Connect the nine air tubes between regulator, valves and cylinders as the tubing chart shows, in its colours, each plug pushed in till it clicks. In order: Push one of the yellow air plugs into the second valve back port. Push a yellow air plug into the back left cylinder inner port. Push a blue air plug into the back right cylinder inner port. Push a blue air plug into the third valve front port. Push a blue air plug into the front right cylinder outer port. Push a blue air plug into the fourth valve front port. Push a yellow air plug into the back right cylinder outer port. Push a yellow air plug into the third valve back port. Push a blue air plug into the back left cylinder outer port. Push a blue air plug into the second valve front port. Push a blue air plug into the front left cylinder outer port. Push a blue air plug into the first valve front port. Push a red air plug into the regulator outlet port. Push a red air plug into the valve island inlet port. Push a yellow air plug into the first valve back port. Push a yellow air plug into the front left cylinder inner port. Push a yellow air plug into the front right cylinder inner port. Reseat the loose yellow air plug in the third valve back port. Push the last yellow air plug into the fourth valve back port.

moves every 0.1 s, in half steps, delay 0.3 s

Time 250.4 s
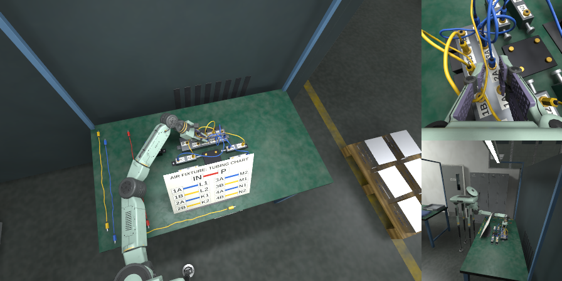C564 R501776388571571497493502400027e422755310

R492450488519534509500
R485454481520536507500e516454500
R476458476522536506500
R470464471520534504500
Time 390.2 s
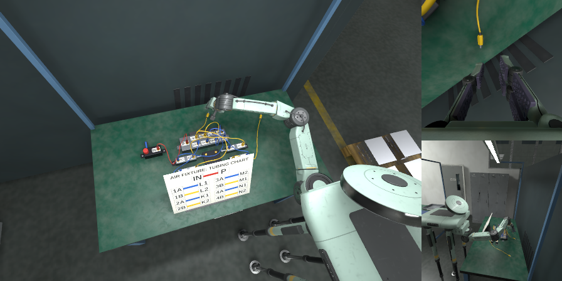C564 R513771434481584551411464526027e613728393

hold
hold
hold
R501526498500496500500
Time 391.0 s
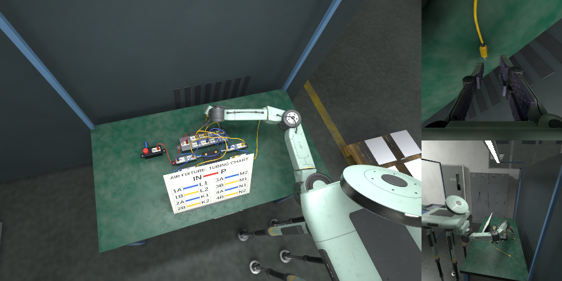C564 R512786435486580558413462531027e611735394

R500516500e502506501
R500512500
hold
R499510502498500499473
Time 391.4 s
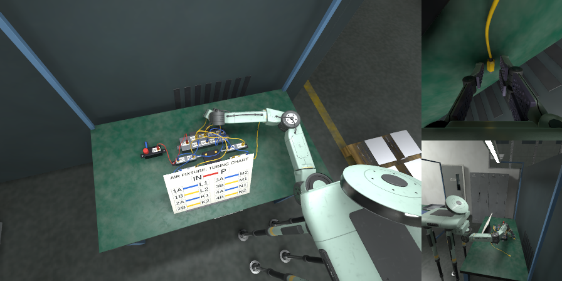C564 R512793435484580557412462528027e611737394

hold
R497510500
hold
hold
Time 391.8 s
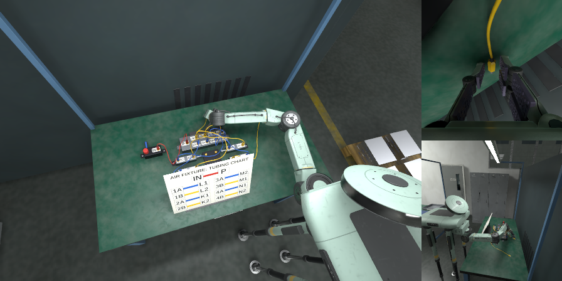C564 R512793435485581557412463529024e611737394

hold
hold
hold
hold
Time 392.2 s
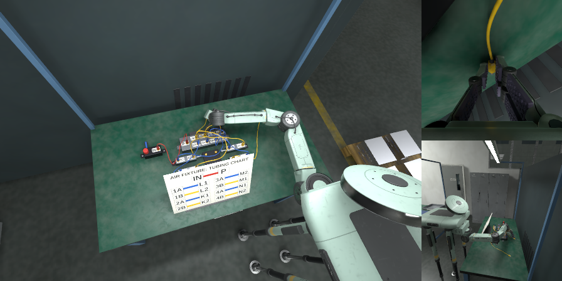C564 R512794435485581557412463529012e611737394

hold
R499494502
R499482502
R499460502
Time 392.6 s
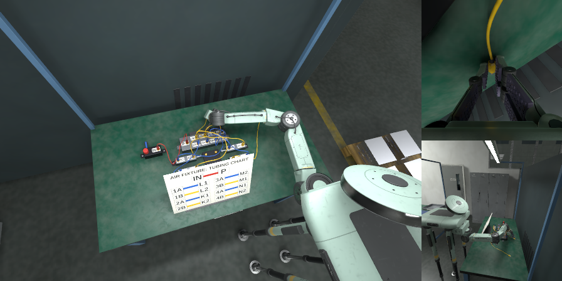C564 R512794435485581557412463529012e611737394

R502448501499500502500e507472495
R513454509485498505500
R525466519470498511500
R531472525463498515500
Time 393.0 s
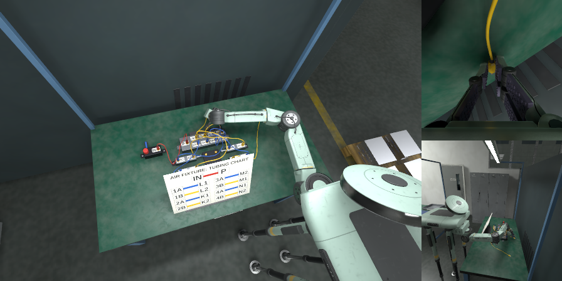C564 R512788435484581557412463529012e612734394

R531472522461498517500
R528470516463496515500
R528466514463496515500
R526466510464498517500
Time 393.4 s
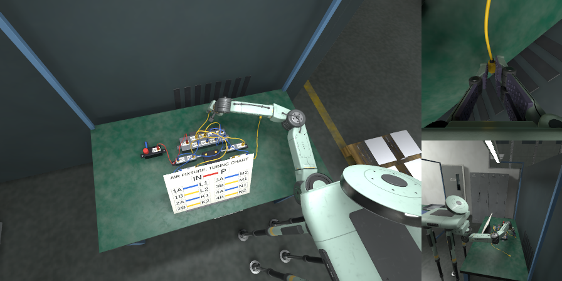C564 R517781438477589539414462535012e620736395

R524464505464498519500
R523464501464498519500e517510502
R521462497464500519500
R518458492464500519500
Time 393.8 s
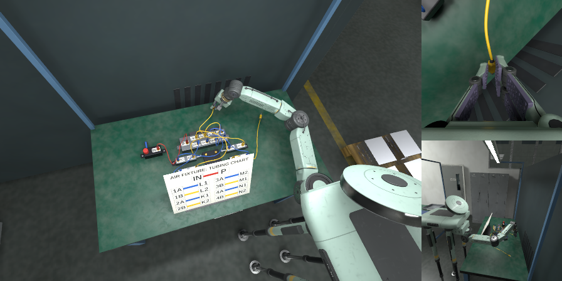C564 R522774441465593514418463543012e624739396

R515458486464500519500
R511458481466500521500
R511456475466502521500
R509456468466502521500
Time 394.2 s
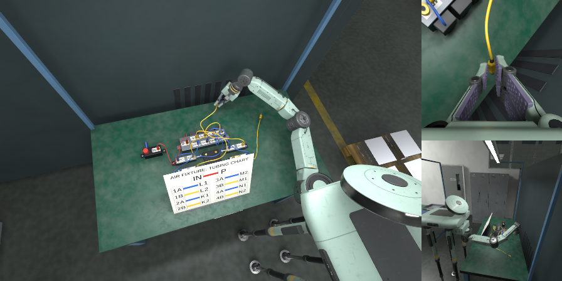C564 R526765440452587490423463553012e626742397

R506454460466504521500
R501456448466506521500e530524502
R497454436464510519500
R492464424466514518500
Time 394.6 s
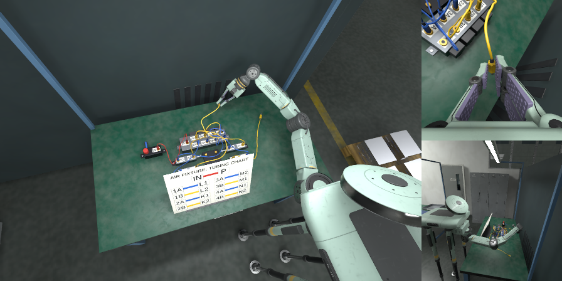C564 R529756434439574472430466562012e630746397

R485480413467518514500
R481516409467520508500
R481552415469524502500
R484584439470526498500e551568481
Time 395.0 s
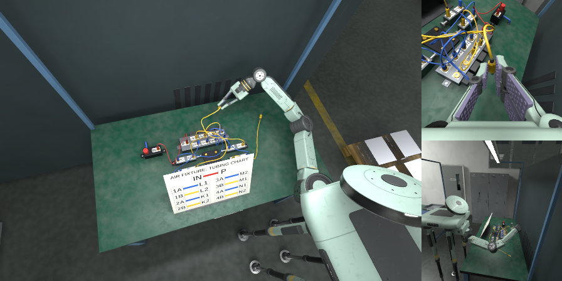C564 R527748420427557462440474575012e639755396

R492598461474526493500e547556480
R496590480478522492500
R499568492485516493500
R500536497491508495500
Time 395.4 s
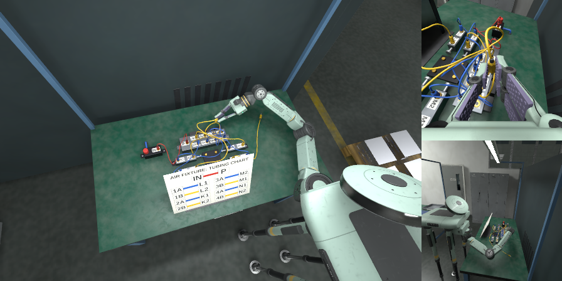C564 R524757406421549464453489587012e647765394

R500512500
hold
hold
hold
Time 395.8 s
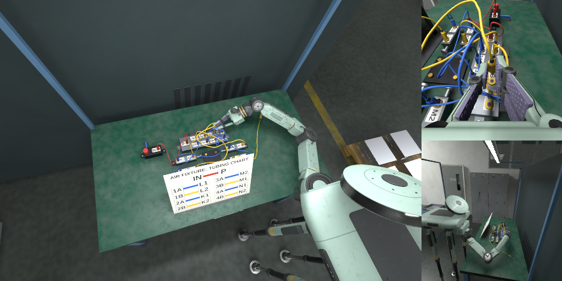C564 R524771403419548467463502593012e652773391

hold
hold
hold
hold
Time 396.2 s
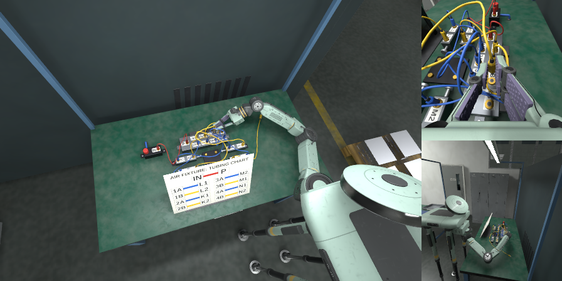C564 R524771403419549467463502593012e652773391

hold
hold
R500504500
R500522497
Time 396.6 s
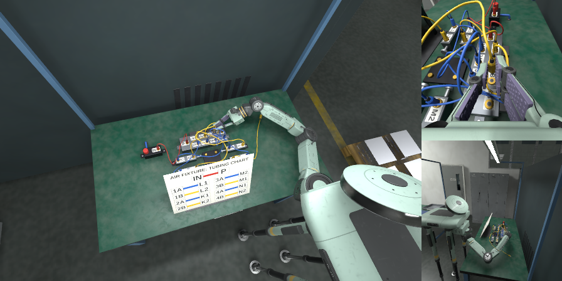C564 R524771403419549467463502593012e652773391

R500538497
R500540497
R501528498
R501520498
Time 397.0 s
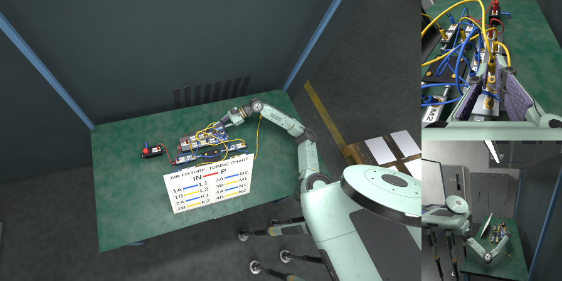C564 R524775403419549467463502593012e652775390

R500518500
R500518500
R500518500
R498516499
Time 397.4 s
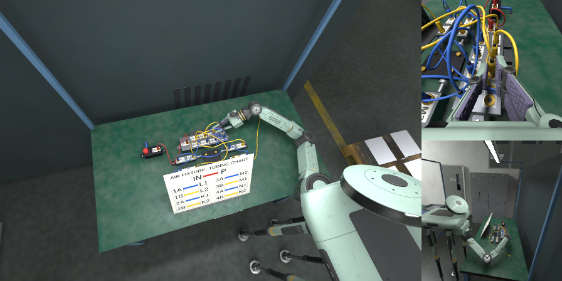C564 R524780403419548467463502593012e653779389

Re503492503
hold
hold
R500516500
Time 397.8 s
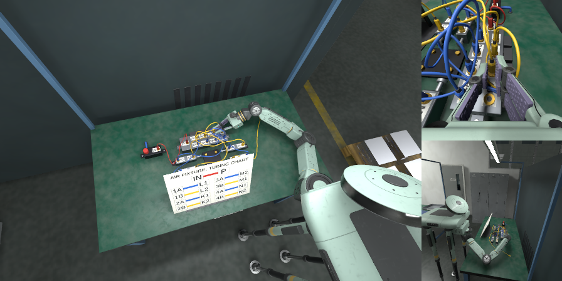C564 R524781403418547467464501593012e653779389

R500520500
R500528500
R498532499500500494500
R498526499
